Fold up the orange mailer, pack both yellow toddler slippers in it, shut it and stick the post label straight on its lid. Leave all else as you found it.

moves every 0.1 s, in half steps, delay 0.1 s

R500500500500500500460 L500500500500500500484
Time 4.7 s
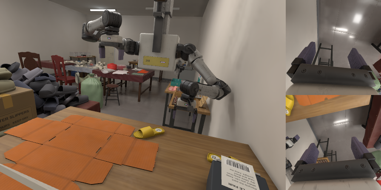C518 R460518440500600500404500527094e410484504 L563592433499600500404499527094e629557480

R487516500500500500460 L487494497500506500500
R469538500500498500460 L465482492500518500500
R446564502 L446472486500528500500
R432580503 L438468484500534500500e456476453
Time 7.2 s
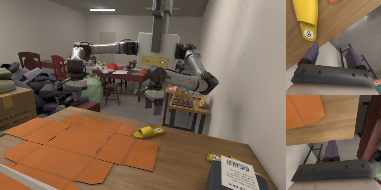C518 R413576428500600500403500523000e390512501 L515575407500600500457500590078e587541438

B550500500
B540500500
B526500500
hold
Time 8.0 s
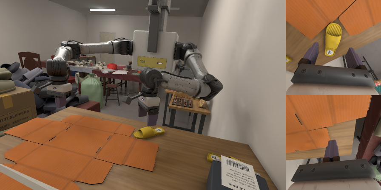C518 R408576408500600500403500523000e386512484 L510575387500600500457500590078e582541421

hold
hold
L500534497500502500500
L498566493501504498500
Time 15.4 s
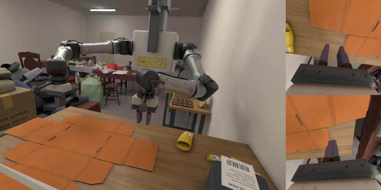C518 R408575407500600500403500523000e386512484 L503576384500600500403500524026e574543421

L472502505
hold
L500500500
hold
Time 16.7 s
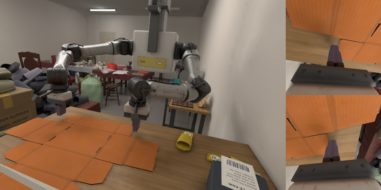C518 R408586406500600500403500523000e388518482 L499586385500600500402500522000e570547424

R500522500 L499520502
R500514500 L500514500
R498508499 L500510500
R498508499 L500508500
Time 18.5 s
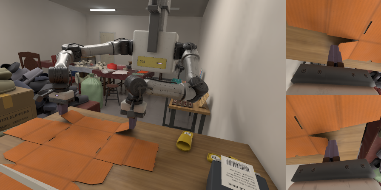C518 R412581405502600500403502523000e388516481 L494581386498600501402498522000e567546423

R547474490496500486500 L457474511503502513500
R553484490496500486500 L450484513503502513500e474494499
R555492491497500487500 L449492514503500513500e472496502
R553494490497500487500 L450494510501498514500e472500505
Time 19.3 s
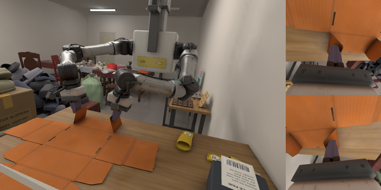C518 R433578400520598495405521522000e393519477 L474579391479598505405479522000e555546426

R536532494499500489500 L464530509502500510500
R531534494498500493500 L471534507
R522536495 L478534505500500503500
R515530497 L483532504
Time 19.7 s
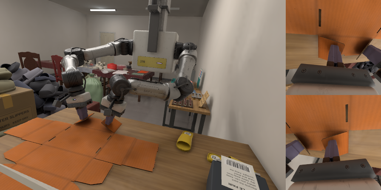C518 R439586399525597494406526522000e396524475 L467586392475597506406474521000e550548428

R510524498 L490524502
R506516500 L496516502
R502512501 L499510502
R505510512 L503510513500502500500
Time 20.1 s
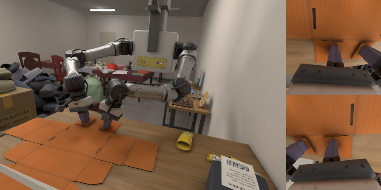C518 R441588398525597494406526522000e397525474 L466589393475597506406474521000e549549429

R509510526500502500500 L506508524500504500500
R514510543501504498500 L512510539500506500500
R517512554503506500500 L514510548500506500500
R519510558503508500500e475496526 L516510553501506498500
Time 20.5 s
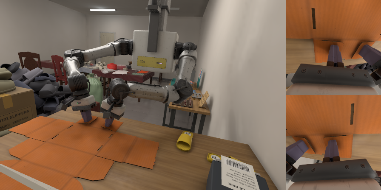C518 R443588405525597493407526524000e393525478 L468589398475597506407474525000e553553430

R521510562501508498500e474496528 L517510554503508500500
R522510568501508498500 L518510559503508500500e532520506
R523510569503506500500 L519510561501508498500
R523510566503506500500 L519510558501508498500
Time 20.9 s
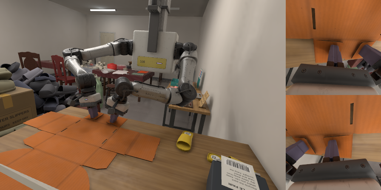C518 R446588417524597491408526530000e388524485 L471589409475597507408474530000e559557431

R521510565501506498500 L518510557502508501500
R519510561501506498500 L516510555502506501500
R518510557503506500500 L516510550501506498500
R517510548503504500500 L512510542501506498500
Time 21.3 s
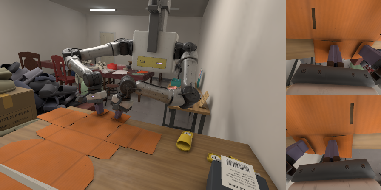C518 R450588428524597490410526535000e384524490 L474589419475597509410474534000e564560433

R512504539503504500500 L513504532501504498500
R498476530503502503500 L520476517501502496500
R479446516503500505500 L527444496498500493500
R449428489498500512500 L528426458489498491500
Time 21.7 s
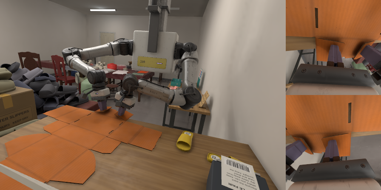C518 R450583434521597491410523537000e382521493 L478583422478597509410477536000e566559432

R427432465496500517500 L528432427485498490500
R416452448493502520500 L529452404482498490500
R412472437490502521500 L526474391480498493500
R412496431490502518500e502482491 L520496389480500493500
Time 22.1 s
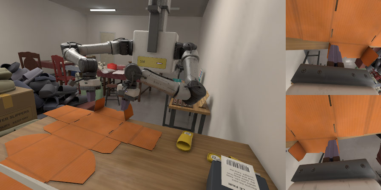C518 R432572424508599486408512537000e379514495 L484572403484599495408487537000e567549425

R413512427490502515500 L515512389482500493500
R416526426491500514500 L512524390484498494500
R420534427493500512500 L512532392485498496500
R426534433493502512500 L511534400487500497500
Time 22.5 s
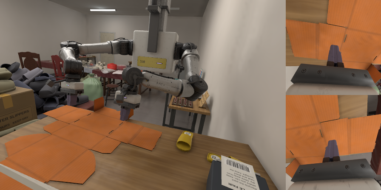C518 R416576410499598481407506537000e381513492 L486576382488598485407495538000e565544422

R435530440493502512500 L508530410488500498500e475476492
R446526452495500509500 L505524429488500498500
R460520464495500506500 L505518447491500498500
R480512480 L502512473
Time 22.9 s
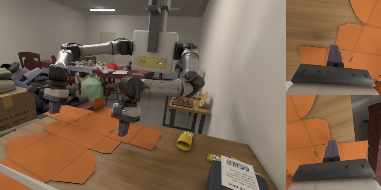C518 R402582398491597476407501537000e385517485 L488582363490597477407500538000e559539421

L499504492
R500502500
hold
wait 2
R503518497 L498518499
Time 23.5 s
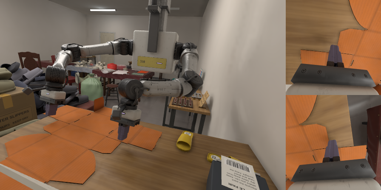C518 R401582397491597476407500537000e386517485 L488582362490597476407500538000e558538421

R502532494 L497532497
R503534497 L496534499
R500524497 L498526499
R501518496 L497518500
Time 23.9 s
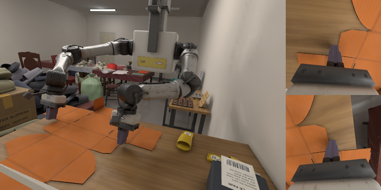C518 R401588396491597476407500537000e388520484 L487588362490597476407500538000e556540422

R505512497 L494512500
R510504498 L490506502
R514502496 L489500504
R514498496 L493496505
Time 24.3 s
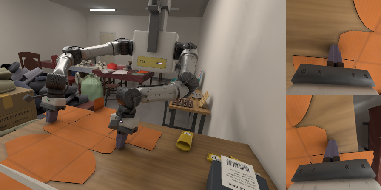C518 R402590396490597476407500537000e388521483 L486590362490597476407500538000e554541423

R511492496 L495490503
R511484496 L495482503
R511478496 L489476504
R514472493 L486474504500500503500
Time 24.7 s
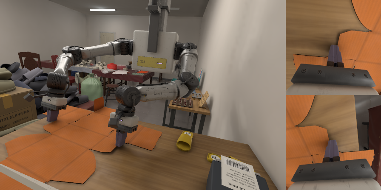C518 R402588396490597476407499537000e388520483 L486588362491597476407501537000e555540422

R516470493498500496500 L484470507502500504500
R523466491498498493500 L478466510502500507500
R530466489498498490500 L471466512504500511500
R537468487496498489500 L464468514504502511500
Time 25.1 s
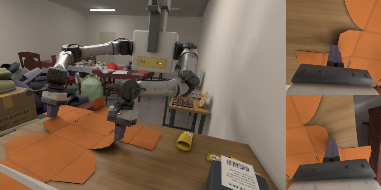C518 R404581394492597476407501537000e388517482 L484581363489597477407499537000e554538421

R544472485495498488500 L459474518504502511500
R551482483495498488500 L452484520504502514500
R554492483495500488500 L448494522504502514500
R549496481495500488500 L452496520505500512500
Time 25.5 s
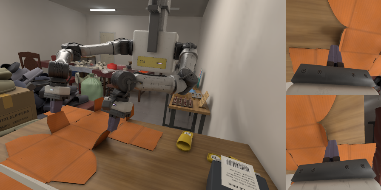C518 R412576392499596473407509535000e389516481 L476576366482596479408491538000e551537422

R548502480495498488500 L451502519505502512500
R548510480495498488500 L453510518505502512500
R545518483495498488500 L456518518504502511500
R541526485496498489500 L460526516504502511500
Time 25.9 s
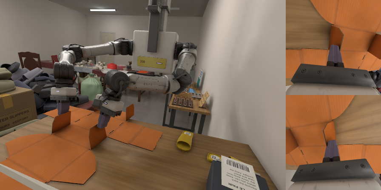C518 R423577387509595469408520534000e393519477 L465577370472595484410480539000e544538425

R536532488496498489500 L464530514504502511500e478506510
R529534490 L473534511
R522536492 L478534508
R515534494 L485534506
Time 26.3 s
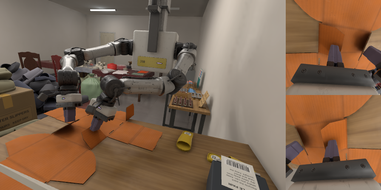C518 R430583384515593467409526533000e397524474 L458583373467593486412474539000e539539428

R510530498 L491528505
R504518498 L496520502
L499508502
R499492502 L503492500
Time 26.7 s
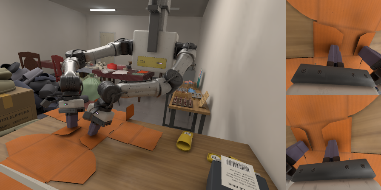C518 R432587384514593467409526533000e398525474 L456588374467593486412475539000e537540429

R493472502 L508470499
R478446508499502502500 L521446491498498499500
R464432512500502503500 L533434486498498496500
R457434514502500507500 L541436482497500495500
